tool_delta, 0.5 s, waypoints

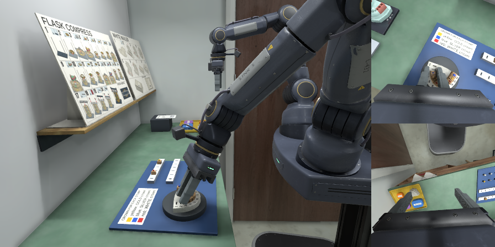R 150 109 1000, 0 100 0, -23 0 -97, 110. L -22 311 452, -48 87 -12, -26 0 97, 20. Camera 368, -1 27 96, 100 5 0

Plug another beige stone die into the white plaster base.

R500500500 L517511476504500493500
